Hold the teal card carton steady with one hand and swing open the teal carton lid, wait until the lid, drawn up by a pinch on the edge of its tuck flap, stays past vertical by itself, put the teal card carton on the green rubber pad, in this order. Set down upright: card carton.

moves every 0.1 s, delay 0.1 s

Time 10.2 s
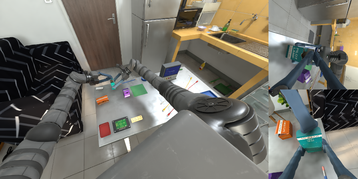C548 R453647396427564475468500595051e551604345 L455625398565550558549415518000e417591277

L511500503494501519500
L511502503494500519500e510481513
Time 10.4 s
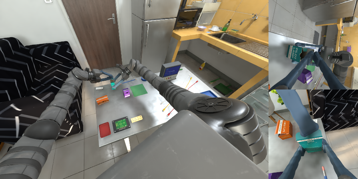C548 R453647396427564476468500595051e551604345 L457625399559558556558421521000e417588279

L510503503494500519500
L509504503494500518500
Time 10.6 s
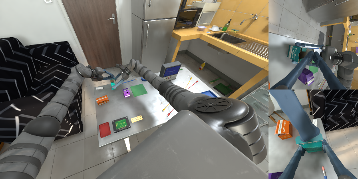C548 R453647396427564476468500595051e551604345 L459626399552566553567429523000e419585281

L508505503494500518500
L508506503494501518500
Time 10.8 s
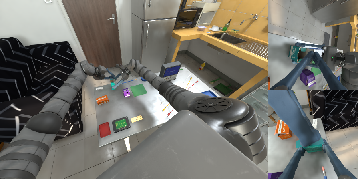C548 R453647396427564476468500595051e551604345 L460627400545573551574437525000e422581284

L507507502494501518500
L505506502495500516500
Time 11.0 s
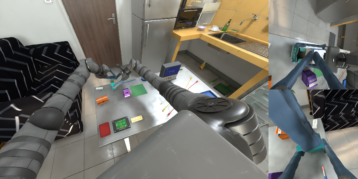C548 R453647396427564476468500595051e551604345 L462628400535581547581448527000e426577286

L503505501496500512500
L501503501498500507500
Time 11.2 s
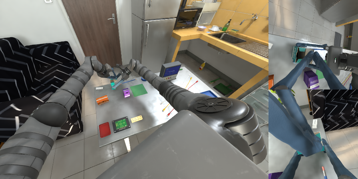C548 R453647396427564476468500595051e551604345 L462629400531583546584454528000e429574288

hold
hold
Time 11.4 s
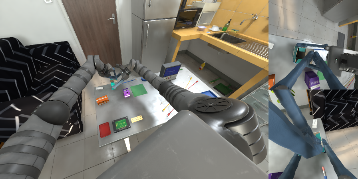C548 R453647396427564476468500595051e551604345 L462629401529585545585456529000e431573289

L500500500
hold
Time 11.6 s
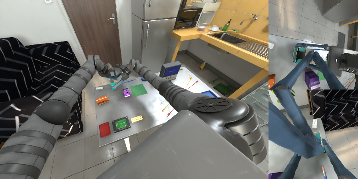C548 R453647396428564476468500595051e551604345 L462629401528585545585456529000e431573289

hold
hold
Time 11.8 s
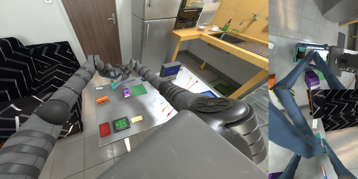C548 R453647396427564476468500595051e551604345 L462629401528585545585456528000e431573289

hold
hold
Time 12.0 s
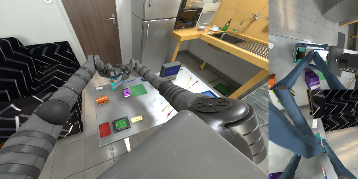C548 R453647396427564476468500595051e551604345 L462629401528585545585456528000e431573289

hold
hold
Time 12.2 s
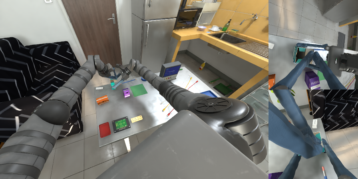C548 R453647396427564476468500595051e551604345 L462629401529585545585456528000e431573289

hold
hold
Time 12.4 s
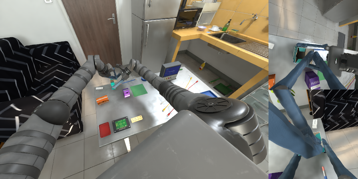C548 R453647396427564476468500595051e551604345 L462629401529584545585456528000e431573289

hold
hold
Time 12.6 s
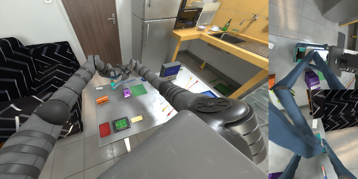C548 R453647396427564476468500595051e551604345 L462629401529584545585456528000e431573289

hold
hold
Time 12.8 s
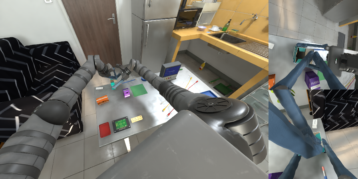C548 R453647396427564476468500595051e551604345 L462629401529584545585456528000e431573289

hold
hold
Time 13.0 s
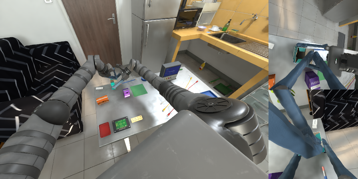C548 R453647396427564476468500595051e551604345 L462629401529584545585456528000e431573289

hold
hold
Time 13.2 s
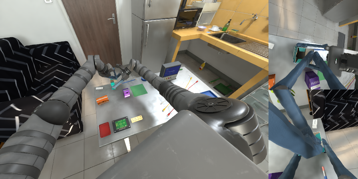C548 R453647396427564476468500595051e551604345 L462629401529584545585456528000e431573289

hold
hold
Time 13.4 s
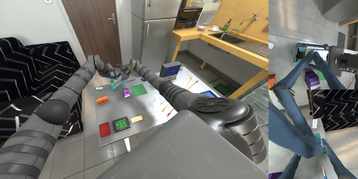C548 R453647396427564476468500595051e551604345 L462629401529584545585456528000e431573289

hold
hold
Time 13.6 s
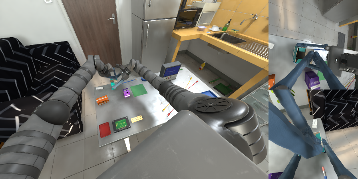C548 R453647396427564476468500595051e551604345 L462629401529584545585456528000e431573289

hold
hold
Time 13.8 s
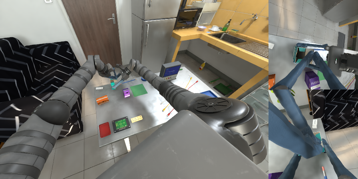C548 R453647396427564476468500595051e551604345 L462629401529584545585456528000e431573289

hold
hold
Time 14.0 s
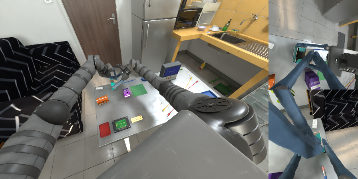C548 R453647396427564476468500595051e551604345 L462629401529584545585456528000e431573289

hold
hold
